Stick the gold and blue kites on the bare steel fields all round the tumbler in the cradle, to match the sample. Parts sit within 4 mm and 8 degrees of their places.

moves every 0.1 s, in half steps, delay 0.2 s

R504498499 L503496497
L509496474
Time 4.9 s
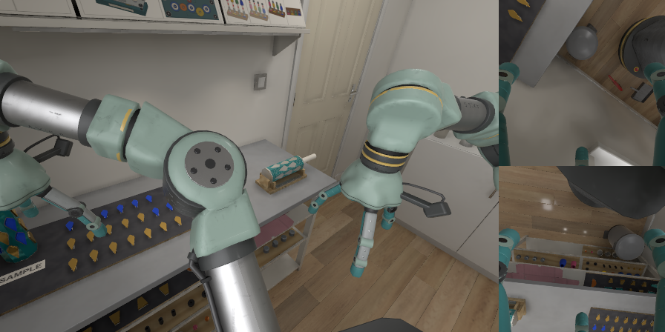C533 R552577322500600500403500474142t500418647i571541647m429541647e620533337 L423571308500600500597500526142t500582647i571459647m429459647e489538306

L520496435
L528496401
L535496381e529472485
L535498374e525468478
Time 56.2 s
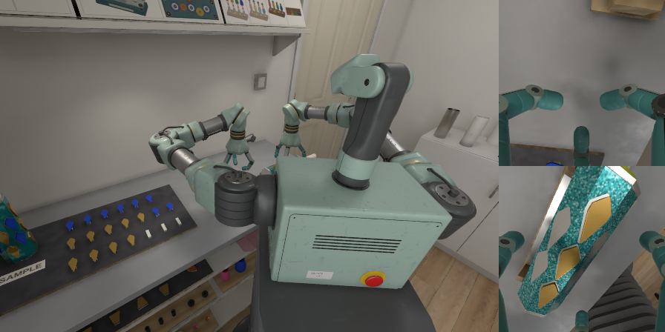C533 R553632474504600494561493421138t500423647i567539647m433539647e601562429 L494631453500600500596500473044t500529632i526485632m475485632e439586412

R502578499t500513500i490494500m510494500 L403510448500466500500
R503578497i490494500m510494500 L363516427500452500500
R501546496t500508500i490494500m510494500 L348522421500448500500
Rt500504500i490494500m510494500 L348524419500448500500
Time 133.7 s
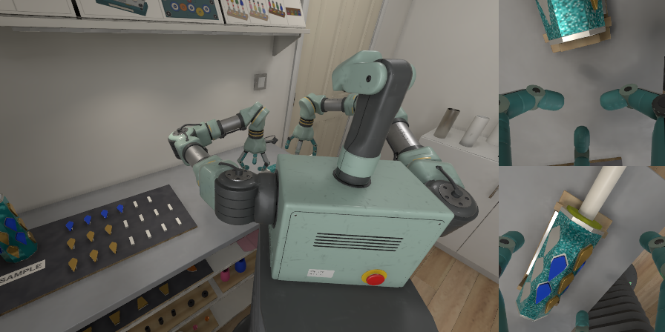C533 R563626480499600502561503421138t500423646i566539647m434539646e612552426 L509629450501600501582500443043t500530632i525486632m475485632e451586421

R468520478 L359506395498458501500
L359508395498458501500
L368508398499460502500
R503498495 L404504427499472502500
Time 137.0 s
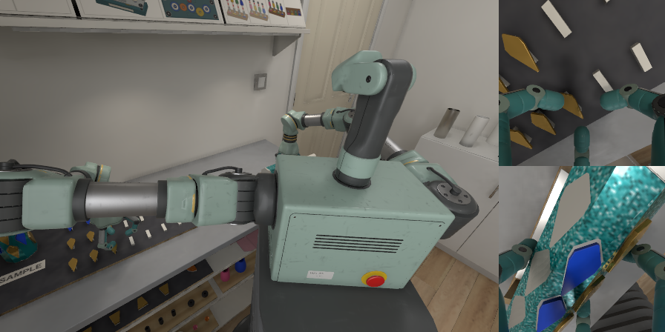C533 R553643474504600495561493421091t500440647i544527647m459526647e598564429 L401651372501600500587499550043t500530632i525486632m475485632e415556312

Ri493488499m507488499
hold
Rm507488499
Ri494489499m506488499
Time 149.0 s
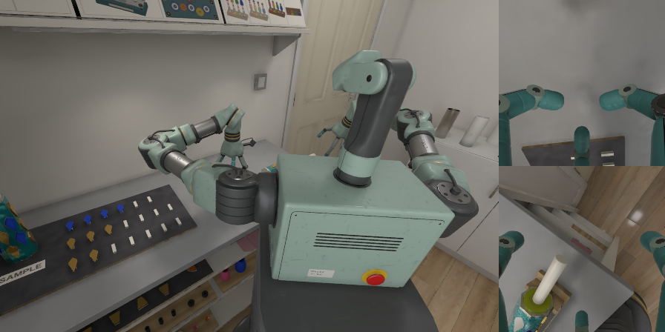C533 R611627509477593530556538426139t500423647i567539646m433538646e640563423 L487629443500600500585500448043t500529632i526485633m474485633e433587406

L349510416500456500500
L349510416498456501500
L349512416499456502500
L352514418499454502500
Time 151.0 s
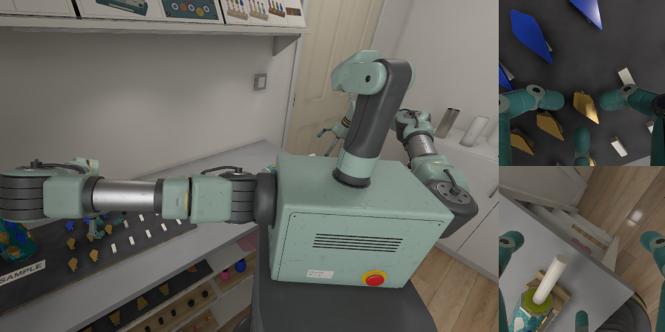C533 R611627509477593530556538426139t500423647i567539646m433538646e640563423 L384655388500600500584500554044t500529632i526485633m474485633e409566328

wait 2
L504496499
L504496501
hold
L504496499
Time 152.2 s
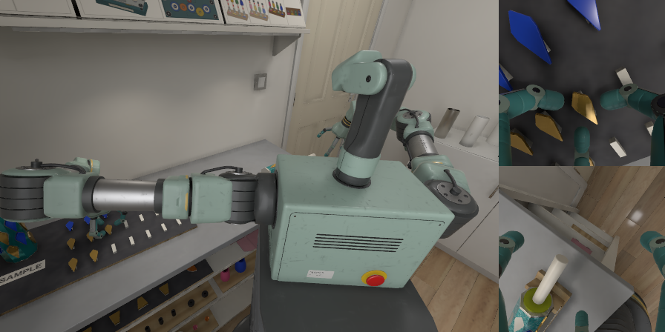C533 R611627509477593530556538426139t500423647i567539646m433538646e640563423 L385655388500600500584500554044t500530633i526485633m474485633e409566328

Lt500496500i496502500m504503500
Li496503500m504503500
Lt500497500i496503500m505502500
L501496498t500497500i496503500m505502500
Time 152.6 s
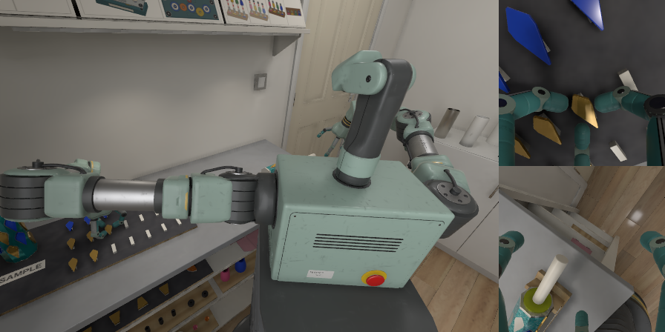C533 R611627509477593530556538426139t500423647i567539646m433538646e640563423 L385657388500600500583500555031t500523633i521488633m479488633e409566328

Lt500497500i495502500m505502500
Lt500496500i495502500m504503500
Lt500496500i500500499m499500500
Lt500499498i497502497m502502497
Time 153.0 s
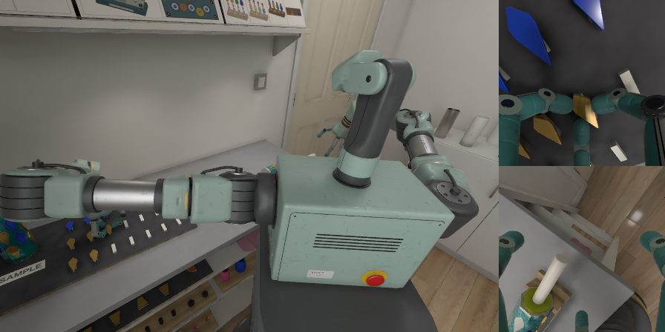C533 R611627509477593530556538426139t500423647i567539646m433538646e640563423 L384657388500600500583500555022t500519633i516490634m484490633e409566328

Lt500497497i494504496m505504496
Li493505495m507505495
Lt500496497i494504496
Li495504497m505504497
Li496504497m503504498
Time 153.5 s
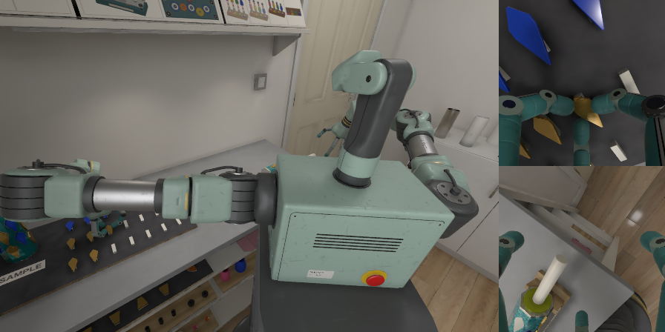C533 R611627509477593530556538426139t500423647i567539646m433538646e640563423 L384657388500600500583500555021t500520633i515491632m486491632e409566328

L506484500500502500500t500496497i499503499m500503499
L512464505500504500500
L534438517500512500500t500495497i499504499m500503500
L564420533500524500500
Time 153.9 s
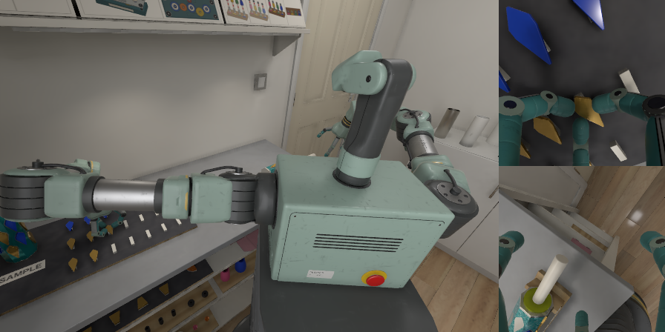C533 R611627509477593530556538426139t500423647i567539646m433538646e640563423 L385656388500600500583500555020t500521633i514491632m487491631e409566328

L597416550500534500500e500494506
L622420563500538500500
L637432573500540500500
L645442577500542500500i498504498m502504498
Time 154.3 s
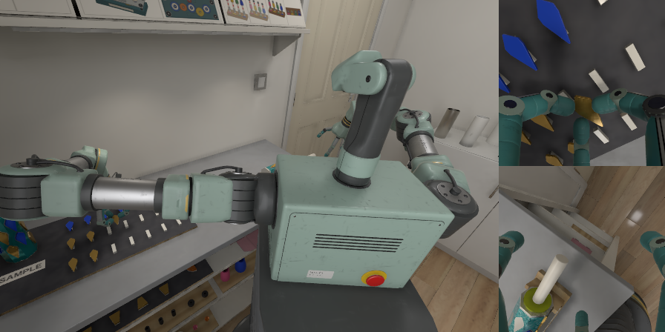C533 R611627509477593530556538426139t500423647i567539646m433538646e640563423 L393646392500600500589500546020t500521633i515491632m486491632e409564327

L649452578500542500500t500494496i497505497m503504497
L651458577500544500500
L654464579500542500500
L654468579499542498500
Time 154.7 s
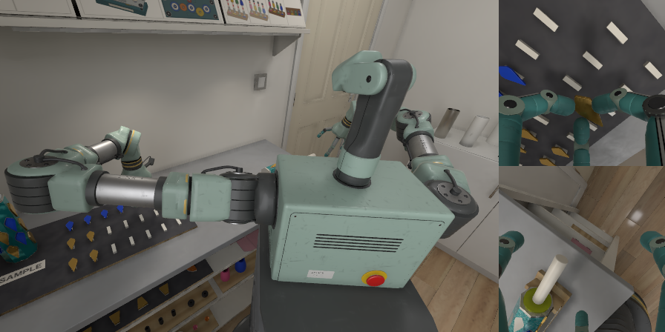C533 R611627509477593530556538426139t500423647i567539646m433538646e640563423 L415636405500600500597500524020t500521633i515492632m486491632e408566335

L654472581499542498500
L654474581499542498500e534578665
L654476581500542500500
L654476581502544499500
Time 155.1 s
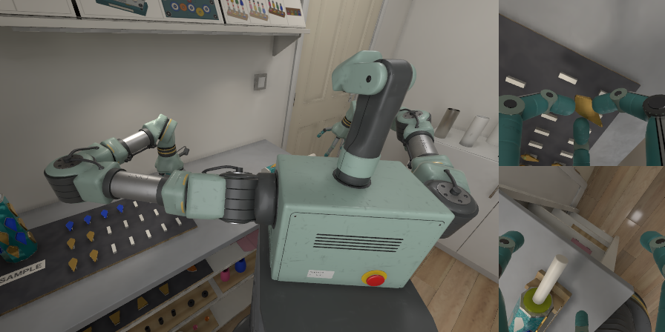C533 R611627509477593530556538426139t500423647i567539646m433538646e640563423 L439631419500600500600500500020t500521633i515492632m486491632e408577356

L656478580502544499500
L656482580502544499500
L656484580500542500500
L654486581500542500500i498505497m502505498
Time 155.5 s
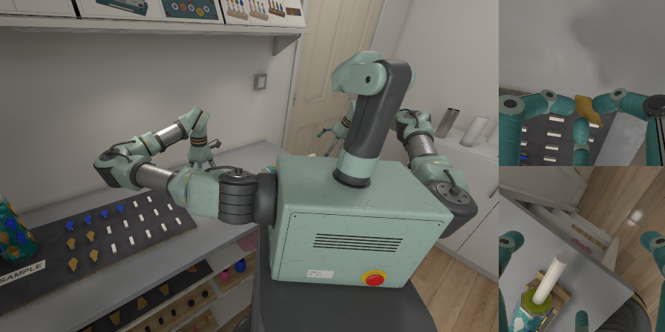C533 R611627509477593530556538426139t500423647i567539646m433538646e640563423 L464628432500600500597500476020t500521633i515492632m486491632e417586383

L654488581500542500500
L654490581502542499500
L656492580502544499500
L656494580502544499500
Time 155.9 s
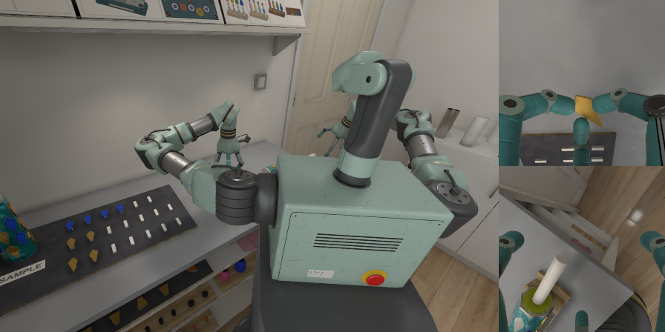C533 R611627509477593530556538426139t500423647i567539646m433538646e640563423 L489626446500600499589499454020t500521633i515492632m486491632e434586407

L654498581502544499500
L654502581502542499500
L654504581502542499500e665486562
L654510581502542499500e672486550
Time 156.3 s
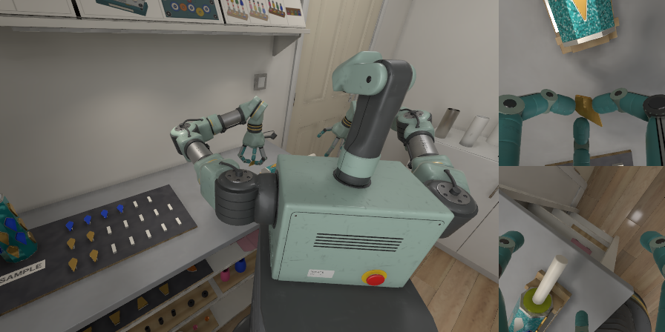C533 R611627509477593530556538426139t500423647i567539646m433538646e640563423 L514625460500600499575499434020t500521633i515492632m486491632e456582424

L642516576504540499500e668492537
L624528565504536499500e656500524
L590526548504528499500e618508510
L552520526
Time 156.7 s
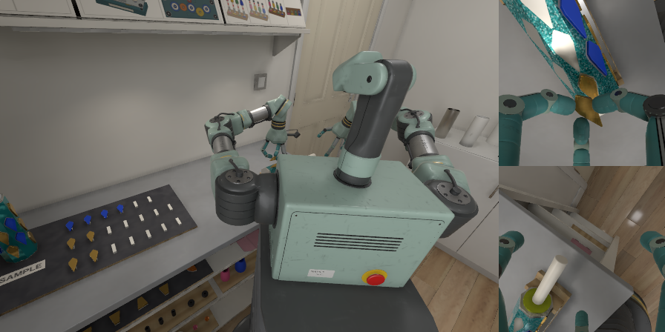C533 R611627509477593530556538426139t500423647i567539646m433538646e640563423 L539627474500600499557499418020t500521633i515492632m486491632e482579433

L519510509502508499500
L502502501
hold
hold
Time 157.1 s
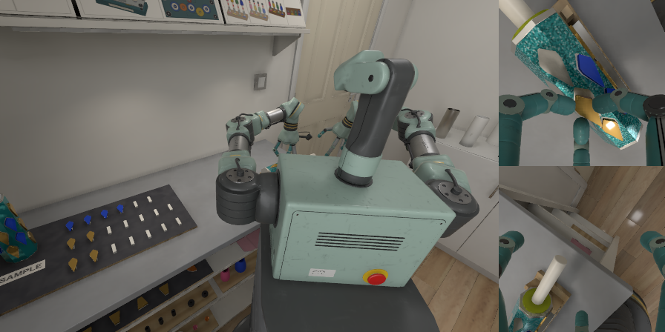C533 R611627509477593530556538426139t500423647i567539646m433538646e640563423 L551631480500600500547500412020t500521633i515492632m486491632e497580434

L497510497502494499500
L494524495501490498500
L494530495
L494528495
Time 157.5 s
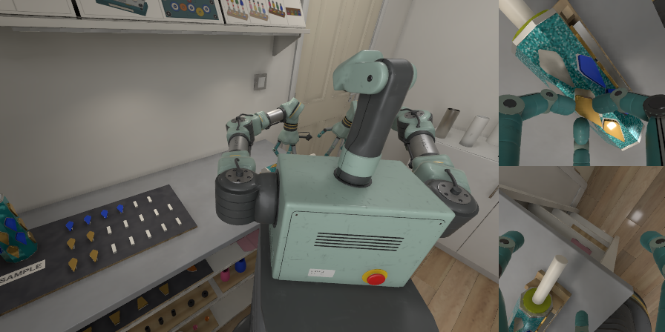C533 R611627509477593530556538426139t500423647i567539646m433538646e640563423 L550631480500600500547500412020t500521633i515492632m486491632e497580434

L497518497500498500500
hold
hold
Li497504499m501505499
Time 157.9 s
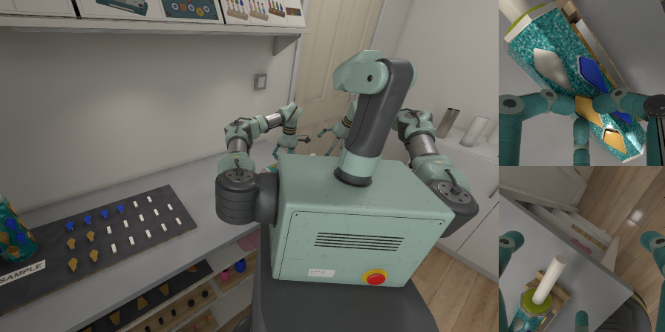C533 R611627509477593530556538426139t500423647i567539646m433538646e640563423 L550635480501600501550500414021t500521632i515492632m486491632e496583434

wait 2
L497506497t500497499i498502499m501503499
L498504499t500500501i500500499m500500499
L498500499t500502500i501499499m499499499
L498496499t500503501i503499500m497499500
L497486497t500505500i504498500m496498500
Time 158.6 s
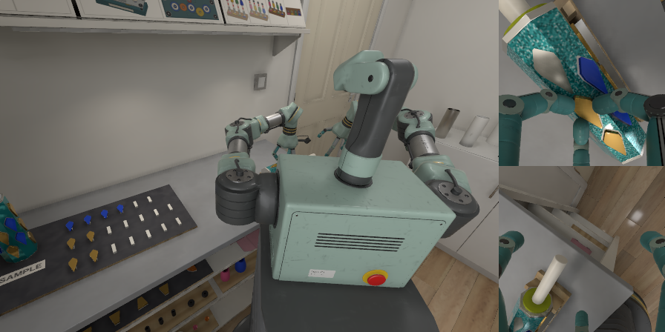C533 R611627509477593530556538426139t500423647i567539646m433538646e640563423 L550636480500600500551500414021t500521631i516492632m486491632e496583434

L494478495t500508501i508495501m491495501
L481470485500498500500i508495500m491495500
L462466472500492500500t500503501m493496501
L432468450500484500500i503498500
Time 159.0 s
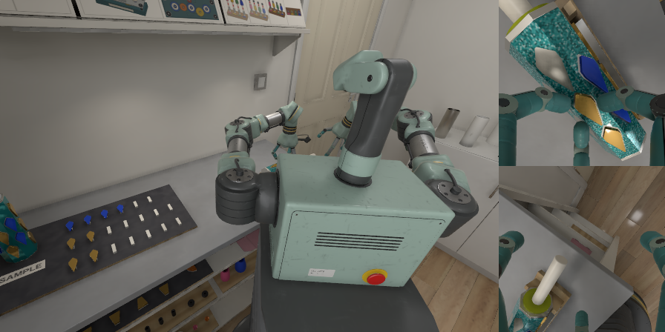C533 R611627510477593530556538426139t500423647i567539646m433538646e640563423 L550634480500600500551500414035t500528632i521489632m480488632e496582434

L403472429500474500500e384512483
L379480411500468500500m499500500
L366486403500464500500
L360492398498462501500
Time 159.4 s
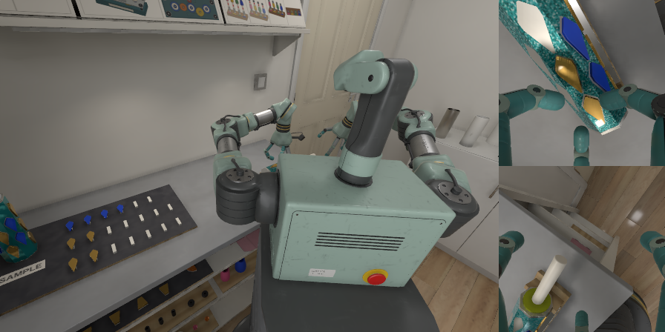C533 R611627509477593530556538426139t500423647i567539646m433538646e640563423 L539630472500600501559501419043t500529633i525486632m475485633e484581433

L360494396498462501500
L360498396498462499500e360522426
L360500396498460501500e366524416
L360502396498460501500
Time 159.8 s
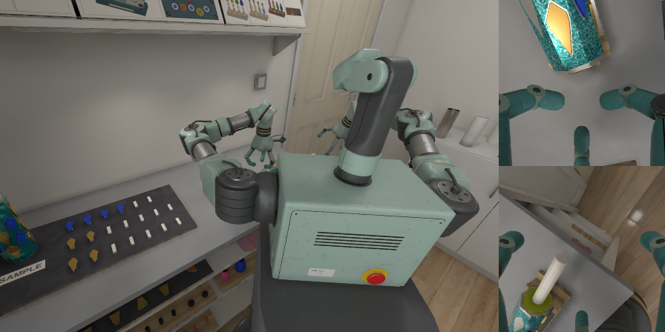C533 R611627509477593530556538426139t500423647i567539646m433538646e640562423 L517628456500600501574501433043t500529633i525486632m474485633e459584425

L360502398498460501500
L360504398498462501500
L360504398498462501500
L362506398498462501500
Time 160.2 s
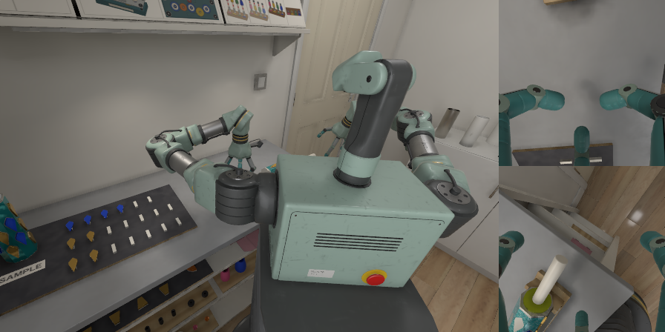C533 R611627509477593530556538426139t500423647i567539646m433538646e640563423 L494629440501600501587500451043t500529633i525486632m474485633e437588409

L362508398498462501500
L362510398498462501500
L362510398498462501500
L364510397498462501500
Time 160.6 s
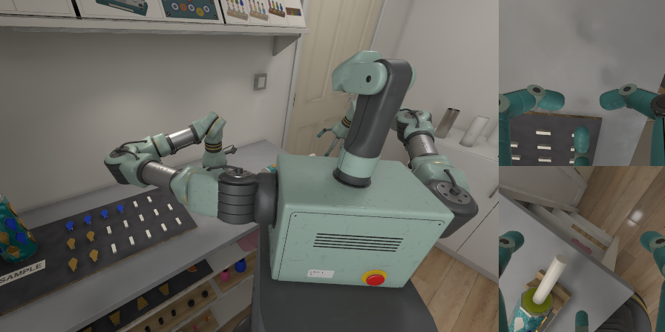C533 R611627509477593530556538426139t500423647i567539646m433538646e640563423 L472631424501600501595500470043t500529633i525486632m474485633e418587386

L364512397498462501500
L365512399501460502500
L365514399501460502500
L365516399501460502500
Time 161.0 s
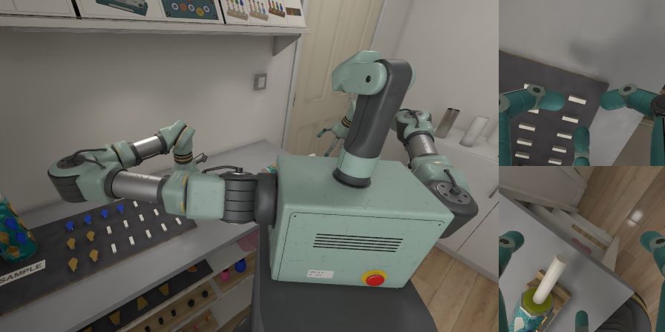C533 R611627509477593530556538426139t500423647i567539646m433538646e640563423 L449633407501600500600499491043t500529633i525486632m474485633e408577354

L365520399500462500500
L365522399500462500500
L365526399500462500500e532462398
L365530399501462502500e529480416
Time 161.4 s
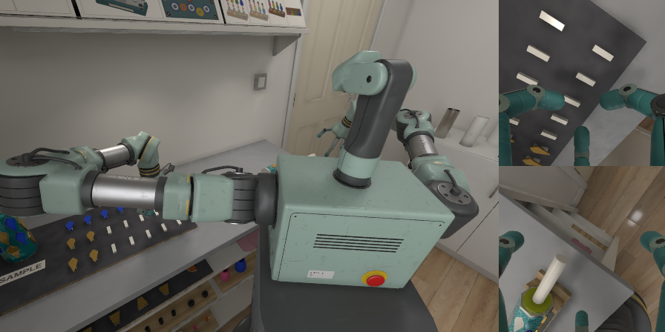C533 R611627509477593530556538426139t500423647i567539646m433538646e640563423 L427637391500600500599500513043t500529633i525486632m474485633e410561327

L365536401501462502500e523494432
L367544400501462502500e518504449
L375552404501462502500e510514465
L396564419499464502500e501526483
